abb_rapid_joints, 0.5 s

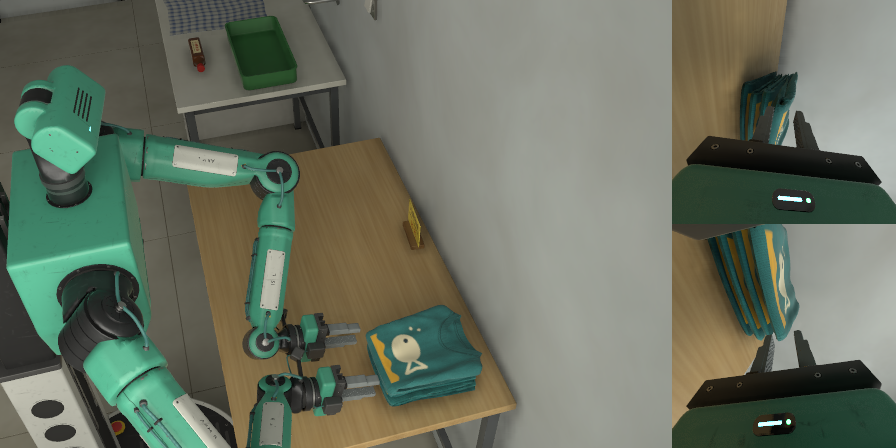R joints 49 56 -101 121 -39 -74 21, 545 -251 94, 98 -1 -21, 21 -1 98, 30. L joints 75 -7 -127 96 2 -103 37, 546 -109 95, 98 0 -21, 21 -1 98, 30. Torso joints 675. Base. Camera 265 -1108 1438, 18 70 -69, 96 -27 -3
T_ROB_R: MoveAbsJ [49.4,56.1,-100.7,121.2,-38.9,-73.9,20.9], vmax, fine, tool0;
T_ROB_R: g_MoveTo 29.8;
T_ROB_L: MoveAbsJ [75.2,-7.2,-127.1,95.7,1.9,-103.0,36.8], vmax, fine, tool0;
T_ROB_L: g_MoveTo 30.3;
Set_torso [675.3];
Set_base [0.0,0.0,0.0];

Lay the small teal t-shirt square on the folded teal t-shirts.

T_ROB_R: MoveAbsJ [51.1,58.3,-99.8,126.5,-32.1,-74.0,16.4], vmax, fine, tool0;
T_ROB_L: MoveAbsJ [76.4,-5.8,-123.3,100.1,5.7,-103.6,34.6], vmax, fine, tool0;
Set_base [0.0,0.1,0.0];
